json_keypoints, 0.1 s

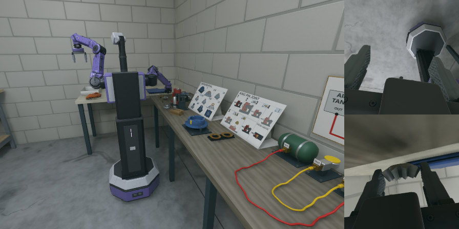R 668 -576 51, 78 -21 -59, 26 97 -1, 57. L 417 394 484, 0 0 -100, 0 -100 0, 94. Base. Camera -1551 57 556, 90 -28 -34, -30 -95 -1
{"right": {"points": [574.2, -550.4, 121.1, 658.0, -613.2, 50.8, 677.9, -538.3, 50.4]}, "left": {"points": [417.4, 393.8, 603.8, 417.3, 337.0, 483.7, 417.3, 451.0, 483.9]}, "base": [0.0, 0.0, 0.000]}

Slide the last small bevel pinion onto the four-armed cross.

{"right": {"points": [560.9, -553.7, 199.2, 636.1, -613.3, 119.6, 656.2, -548.9, 119.0]}, "left": {"points": [416.0, 395.2, 603.9, 415.9, 338.2, 483.9, 415.9, 452.2, 483.9]}}
